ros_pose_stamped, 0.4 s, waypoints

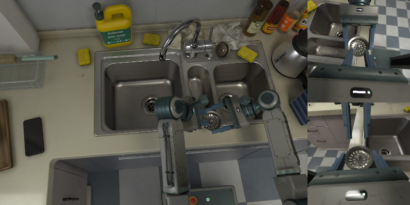R 474 34 922, -11 86 -50, 99 12 0, 76. L 472 72 967, 3 -67 -75, -100 -5 0, 30. Camera 216 277 1798, 37 -3 -93, -8 -100 0
right_pose: {position: {x: 0.4741, y: 0.0339, z: 0.9221}, orientation: {x: -0.574, y: -0.648, z: -0.331, w: 0.376}}
right_gripper: {position: 0.0759}
left_pose: {position: {x: 0.4716, y: 0.0724, z: 0.9674}, orientation: {x: 0.677, y: -0.644, z: 0.259, w: 0.246}}
left_gripper: {position: 0.0302}

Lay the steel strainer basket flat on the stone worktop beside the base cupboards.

right_pose: {position: {x: 0.4738, y: 0.0340, z: 0.9224}, orientation: {x: -0.573, y: -0.649, z: -0.332, w: 0.375}}
right_gripper: {position: 0.0662}
left_pose: {position: {x: 0.4740, y: 0.0345, z: 0.9266}, orientation: {x: 0.677, y: -0.644, z: 0.258, w: 0.246}}
